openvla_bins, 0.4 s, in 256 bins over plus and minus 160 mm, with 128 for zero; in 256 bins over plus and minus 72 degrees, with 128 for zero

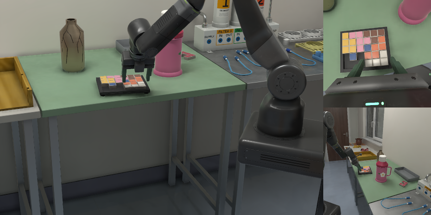R -93 -108 1798, -11 62 77, 98 -6 19, 77. Base. Camera 680, 2 -92 -40

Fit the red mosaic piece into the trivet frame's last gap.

184 87 129 120 145 147 95 128 128 128
